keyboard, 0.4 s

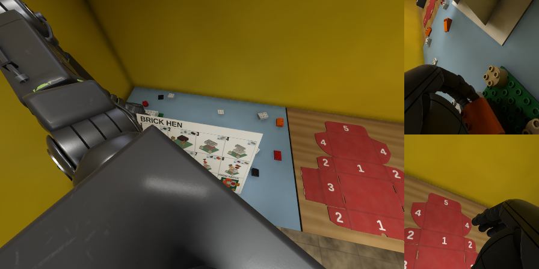R 519 226 31, 0 100 0, 65 0 76, 81, tips 13 -10 103, 18 89 104, 3 90 105, -11 90 102, -24 88 86. L -302 584 416, 5 94 33, -98 -1 18, 45, tips 14 -7 105, 21 -65 106, 6 -64 105, -8 -36 47, -18 -35 42. Base. Head 40 61. Camera 1488, 0 88 48, 100 0 0

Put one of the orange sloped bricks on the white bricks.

L> d4 r29 k2 z8 thumb -1 5 0 index 0 -7 0 middle 0 -7 0 ring 0 0 1 little 0 1 1
